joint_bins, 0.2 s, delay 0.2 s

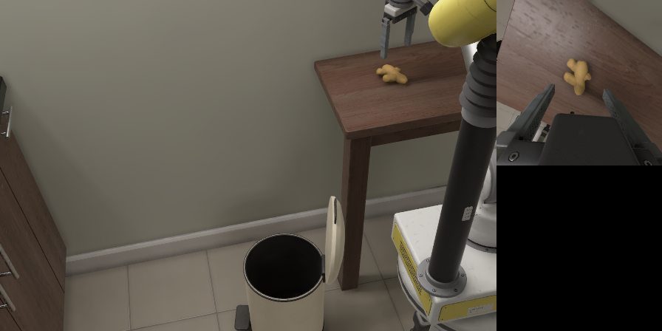R joints 6 54 4 58 -4 68 -28, 659 -43 885, 0 0 -100, 44 -90 0, 80. Torso joints 224. Camera -673 540 1864, 71 -8 -70, -18 -98 -7

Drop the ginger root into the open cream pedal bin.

128 134 128 133 127 117 127 255 128
